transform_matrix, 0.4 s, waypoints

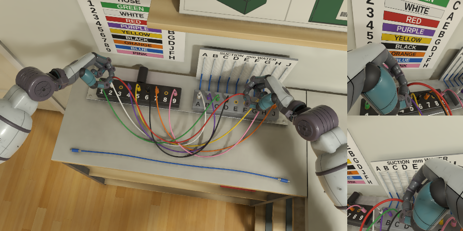R 914 -170 191, 1 71 -70, 100 1 2, 0, tips 24 49 134, 28 66 136, 9 56 78. L 905 280 190, 1 -70 -71, -100 -3 0, 0, tips 25 -49 134, 28 -66 136, 9 -56 79. Base. Camera 478 -9 1094, 34 6 -94, 16 -99 -1
right matrix: -0.020 1.000 0.005 0.914 0.702 0.010 0.712 -0.170 0.712 0.018 -0.702 0.191; gripper: 0.000; thumb: 0.024 0.049 0.134; index: 0.028 0.066 0.136; middle: 0.009 0.056 0.078
left matrix: 0.021 -1.000 0.015 0.905 -0.711 -0.026 -0.703 0.280 0.703 0.004 -0.711 0.190; gripper: 0.000; thumb: 0.025 -0.049 0.134; index: 0.028 -0.066 0.136; middle: 0.009 -0.056 0.079
base: 0.000 0.000 0.000

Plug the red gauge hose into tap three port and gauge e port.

right matrix: -0.013 1.000 -0.007 0.937 0.450 0.012 0.893 -0.151 0.893 0.009 -0.450 0.163; thumb: 0.028 0.071 0.119; index: 0.032 0.046 0.122
left matrix: 0.015 -1.000 0.015 0.930 -0.465 -0.020 -0.885 0.268 0.885 0.006 -0.466 0.163; thumb: 0.028 -0.072 0.119; index: 0.032 -0.046 0.121; middle: 0.009 -0.056 0.078
